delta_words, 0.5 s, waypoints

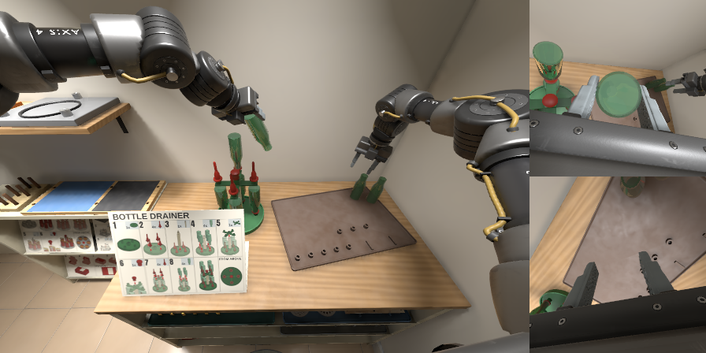R 395 452 591, -8 99 13, 83 14 -54, 56. L -35 215 522, 40 63 66, 91 -30 -27, 50. Base. Head -9 40. Camera 712, 0 65 76, 100 0 0

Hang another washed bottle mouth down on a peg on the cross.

R right 66 down 66 away 48 tipaway 17 ccw 1 tipright 18 L left 6 down 20 away 26 tipnear 12 cw 1 tipleft 20 close 10 B500500500
